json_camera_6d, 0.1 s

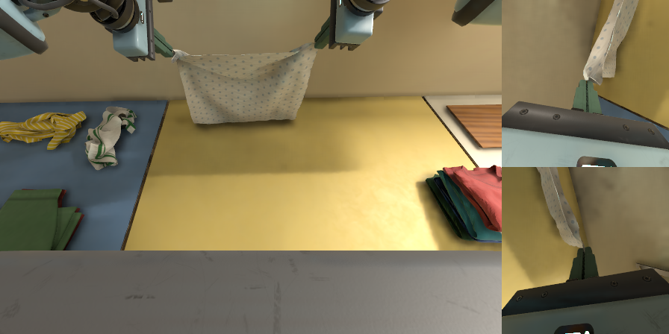R 149 -268 400, -13 -9 99, 1 -100 -9, 2. L -193 -267 429, 15 -11 98, 0 99 11, 1. Base. Head 0 58. Camera 515, 0 -53 -85
{"right": {"position": [0.149, -0.268, 0.400], "rotation": [-0.992, 0.003, -0.126, 0.009, -0.996, -0.093], "gripper": 0.002}, "left": {"position": [-0.193, -0.267, 0.429], "rotation": [0.989, 0.020, -0.149, -0.004, 0.994, 0.110], "gripper": 0.001}, "base": [0.000, 0.000, 0.000], "head": [0.000, 1.012]}

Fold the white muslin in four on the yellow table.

{"right": {"position": [0.149, -0.240, 0.397], "rotation": [-0.991, -0.006, -0.130, 0.012, -0.999, -0.048], "gripper": 0.000}, "left": {"position": [-0.193, -0.240, 0.427], "rotation": [0.989, 0.014, -0.150, -0.004, 0.998, 0.066], "gripper": 0.000}, "base": [0.000, 0.000, 0.000], "head": [0.000, 1.011]}
